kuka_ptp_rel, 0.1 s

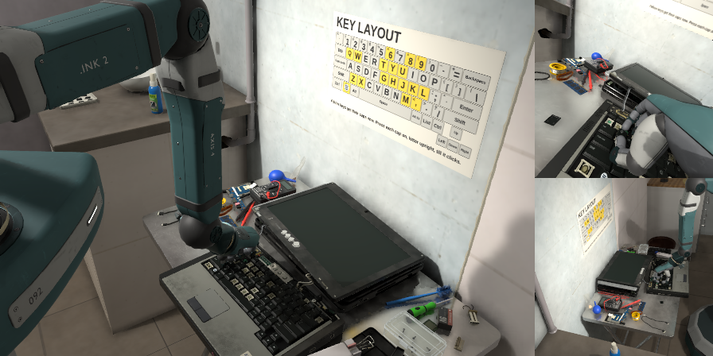R joints -60 76 107 -46 27, 281 439 32, -17 25 -95, 78 62 2, 6, tips 18 31 106, 18 60 108, 6 44 69. Torso joints 753. Base. Camera 387 -313 695, -4 86 -51, 100 5 0

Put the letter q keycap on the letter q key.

PTP_REL {A1 0.00, A2 0.21, A3 -0.20, A4 0.00, A5 0.00}
GRIP(3.5)
